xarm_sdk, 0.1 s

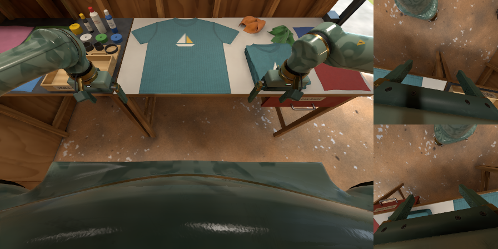R 403 -300 985, 0 0 -100, 0 100 0, 110. L 399 296 981, 1 0 -100, 0 100 0, 110. Base. Head 0 66. Camera 109 0 1400, 41 0 -91, 0 -100 0
right.set_servo_cartesian([403.0, -299.9, 984.5, 179.9, 0.2, -179.9])
right.set_gripper_position(850)
left.set_servo_cartesian([399.4, 295.9, 981.4, -180.0, 0.4, -179.9])
left.set_gripper_position(850)
base.move(0.0, 0.0, 0.0)
head.move(0.0, 66.0)

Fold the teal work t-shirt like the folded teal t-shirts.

right.set_servo_cartesian([404.2, -298.4, 984.3, 179.9, 0.2, -181.4])
left.set_servo_cartesian([400.6, 294.9, 981.2, -180.0, 0.3, -181.9])
